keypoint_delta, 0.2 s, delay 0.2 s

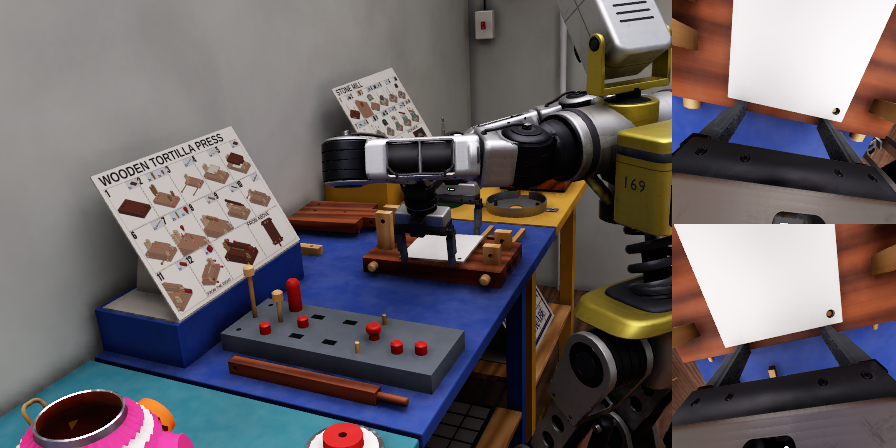R 230 590 1580, -7 99 -13, -88 0 47, 100. L 148 590 1428, 7 99 13, 88 0 -47, 100. Base. Camera 643, -3 33 95, 100 9 0

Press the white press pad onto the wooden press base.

R501499503500500498500500498 L498499497501501502501501502 B500500500
